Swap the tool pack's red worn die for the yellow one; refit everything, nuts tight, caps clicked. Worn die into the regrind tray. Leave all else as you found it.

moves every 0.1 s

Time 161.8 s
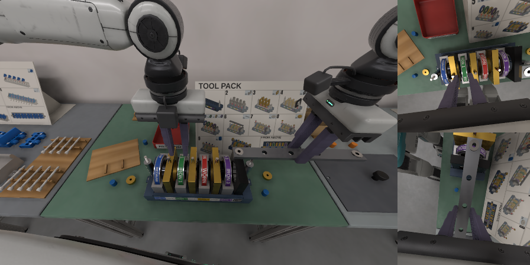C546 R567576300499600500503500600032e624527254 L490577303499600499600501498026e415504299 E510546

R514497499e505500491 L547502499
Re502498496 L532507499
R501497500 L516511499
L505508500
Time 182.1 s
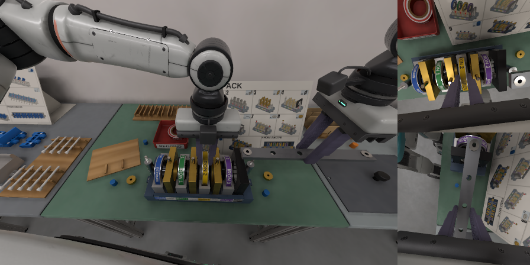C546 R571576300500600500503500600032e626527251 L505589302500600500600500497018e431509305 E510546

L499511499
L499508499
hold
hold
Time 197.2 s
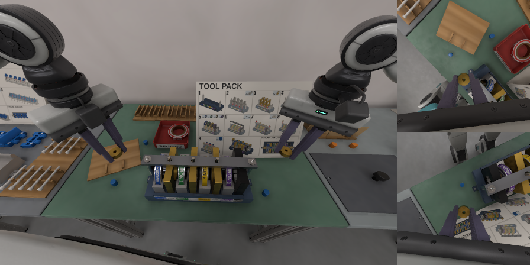C546 R562579305500600500417500555029e621531260 L446577303500600500554500584029e375520273 E510546

R468475495500496499500e482483519 L544487504500495500500
R458490493500496500500e477488523 L546501504499496499500
R455501492500496500500e476493523 L531512502500497499500
R459507493500497500500 L514516500
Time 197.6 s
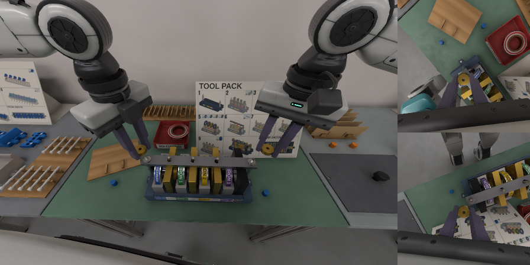C546 R544576302501600500414501550029e611525270 L461578303499600500550501587029e389510285 E510546

R473512495500498501500 L504511500
R489514498 L501504500
R498509499
hold
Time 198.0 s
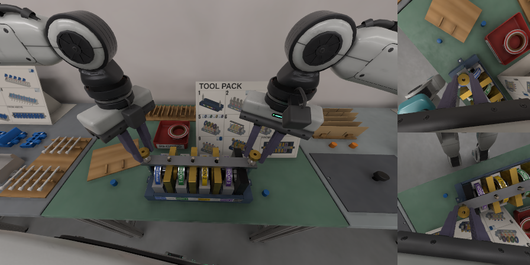C546 R539580301500600500413500549029e607527274 L462580303500600500550500587029e389511286 E510546

R500500500
hold
hold
R500503500 L500503500
R500505500 L500506500
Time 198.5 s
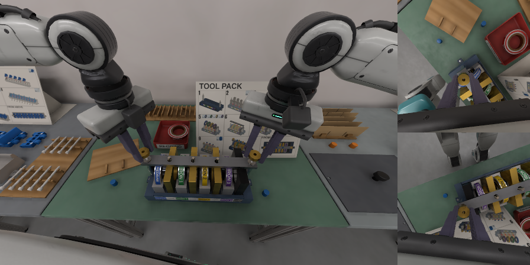C546 R539581301500600500413500549029e607527274 L462581304500600500550500587029e389511286 E510546

R500507500 L500507500
R500507500 L500506500
R499507500 L500507500
R500506501 L500509500
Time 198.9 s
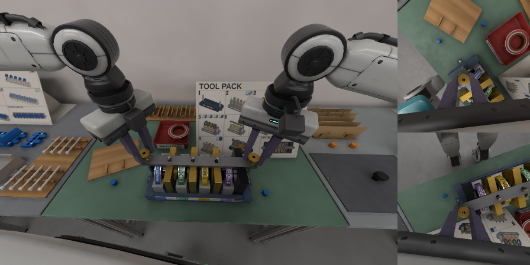C546 R539584302500600500413500549029e608529274 L462582304500600501549500587029e389512287 E510546

R499504501
hold
hold
L499499501
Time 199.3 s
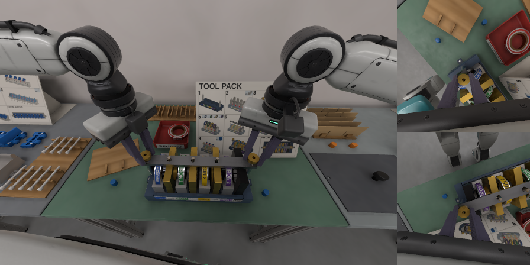C546 R539584301500600500413500549029e608529274 L462584304500600500549500587029e389513287 E510546

L499494501
L499490501
L499487501
L499486501
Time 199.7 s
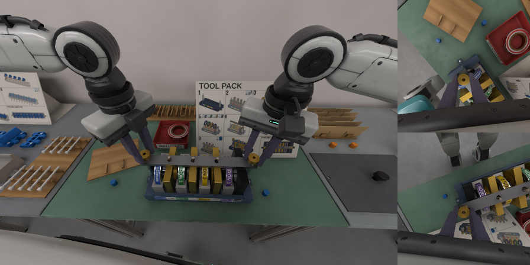C546 R539584301500600500413500549029e608529274 L462582304500600500550500587029e389512286 E510546

hold
hold
hold
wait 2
L500503500
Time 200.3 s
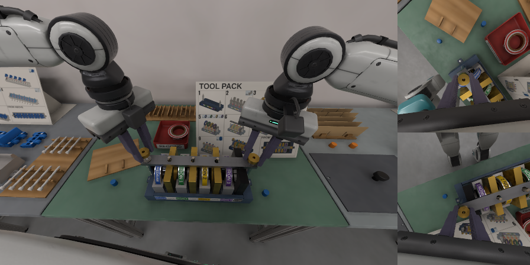C546 R539584301500600500413500549029e608529274 L462581304500600500550500587029e389512286 E510546

L500505500
L499506500
L500507500
L500507500
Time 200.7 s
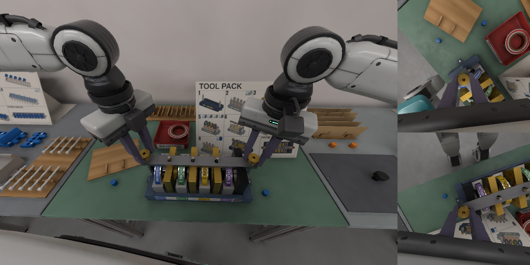C546 R539584301500600500413500549029e608529274 L462583304500600500550500587029e389513287 E510546

L499506501
hold
hold
R499502501500521500500 L499502500500517501500
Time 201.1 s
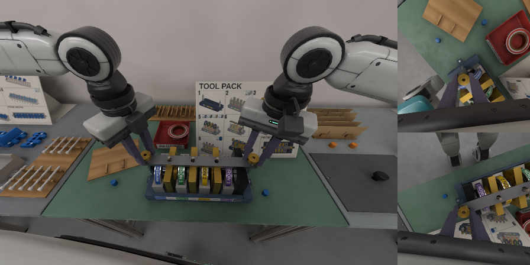C546 R539584302500600500413500549029e608529274 L462584304501600500550500587029e389513287 E510546

R499502501500543500500e500495499 L499502500500535500500e499502500
R499503501500552500500 L499502500500546500500
R499503501500555500500 L499502501500552501500
R499503501500555500500e501493498 L499502501500555500500
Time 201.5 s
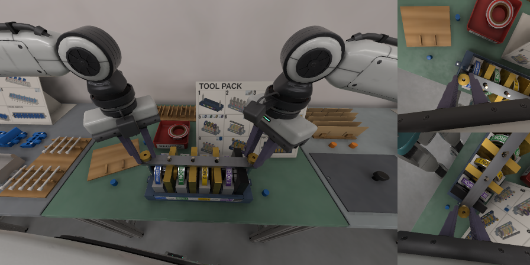C546 R539584302500600500468500595029e608527273 L462584304500600500592500539029e389515288 E510546

R499502501500555500500 L499502501500555500500
R499502501500555500500 L499502501500555500500e501504502
R499502501500556500500 L499502501500555500500
R499503501500556500500 L499502501500555500500
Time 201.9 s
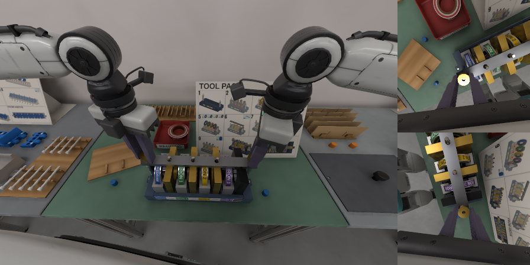C546 R539584301500600500549500587029e608524273 L462584304500600500591500459029e388518289 E510546

R499503501500555500500e500493498 L499502501500555500500e500505502
R499503501500555500500 L499502501500555500500
R499503501501555500500 L500502501500556500500
R499503501501555500500 L500502500500556500500e498505501
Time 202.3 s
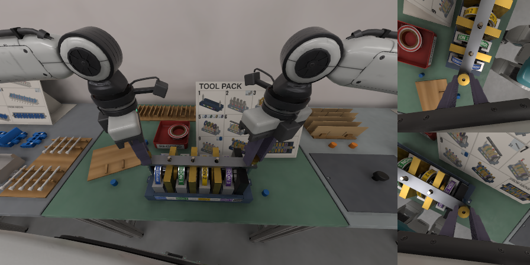C546 R539584301500600500595500532029e608521272 L462584304500600500540500408029e388520290 E510546

R499503501500556500500e499491498 L500502500500555499500
R499503501500556500500 L500502500500555500500
R499503501501555500500 L500502500500555500500
R499503501500555500500 L500502500500555499500
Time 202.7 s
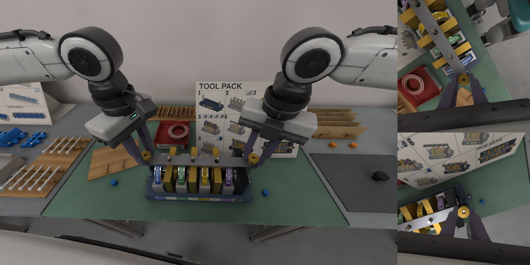C546 R539584301500600500582500443029e608518271 L462584304500600500450500414029e389522290 E510546

R499503501500555500500e499491497 L500502500500556499500e499504500
R499502501501554500500 L500502500500556500500
R499503501500549500500 L499502500500555500500
R499502501500530500500 L499502499500555499500e498505499
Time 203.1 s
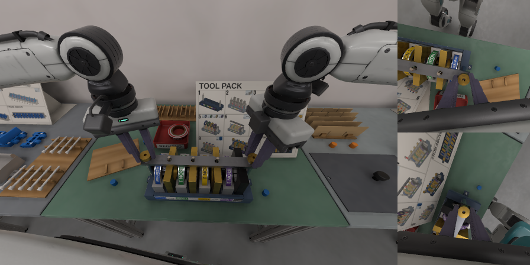C546 R539584301500600500517500401029e607514270 L462584304500600500402500480029e389524291 E510546

L499502499500555500500
L499502499500555500500
L499502499499555500500
L499502500499550500500e499502500
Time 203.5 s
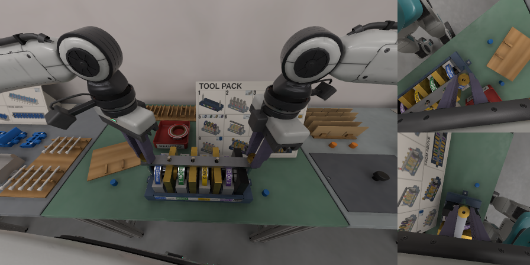C546 R539584301500600500508500400029e607514270 L462584304500600500419500559029e389527292 E510546

L499502500500541500500
L499502500500524500500
hold
hold
